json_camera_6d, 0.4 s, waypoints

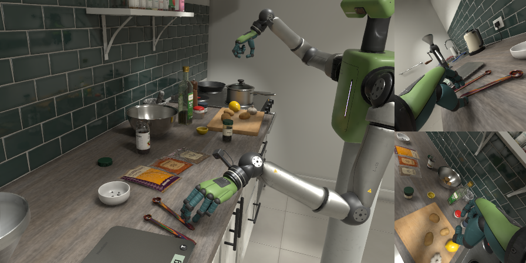R 223 -353 1515, -2 94 34, -99 3 -13, 13, tips 17 27 106, 18 67 107, 6 43 74, -10 40 66, -21 39 59. L -15 222 809, -53 85 4, 53 29 80, 29, tips 15 -23 125, 24 -67 125, 7 -67 125, -10 -40 66, -22 -39 59. Camera 515, 2 -94 -34
{"right": {"position": [0.223, -0.353, 1.515], "rotation": [0.133, 0.344, -0.930, -0.991, 0.026, -0.132], "gripper": 0.013, "thumb": [0.017, 0.027, 0.106], "index": [0.018, 0.067, 0.107], "middle": [0.006, 0.043, 0.074], "ring": [-0.010, 0.040, 0.066], "little": [-0.021, 0.039, 0.059]}, "left": {"position": [-0.015, 0.222, 0.809], "rotation": [-0.665, -0.444, 0.600, 0.526, 0.292, 0.799], "gripper": 0.029, "thumb": [0.015, -0.023, 0.125], "index": [0.024, -0.067, 0.125], "middle": [0.007, -0.067, 0.125], "ring": [-0.010, -0.040, 0.066], "little": [-0.022, -0.039, 0.059]}}

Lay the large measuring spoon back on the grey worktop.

{"right": {"position": [0.223, -0.353, 1.515], "rotation": [0.133, 0.344, -0.930, -0.991, 0.026, -0.132], "gripper": 0.014, "thumb": [0.017, 0.026, 0.107], "index": [0.017, 0.067, 0.107], "middle": [0.006, 0.044, 0.074], "ring": [-0.010, 0.040, 0.066], "little": [-0.021, 0.039, 0.059]}, "left": {"position": [-0.001, 0.175, 0.784], "rotation": [-0.665, -0.444, 0.601, 0.526, 0.293, 0.799], "gripper": 0.049, "thumb": [0.015, -0.012, 0.125], "index": [0.024, -0.081, 0.125], "middle": [0.007, -0.081, 0.125], "ring": [-0.010, -0.040, 0.066], "little": [-0.021, -0.039, 0.059]}}
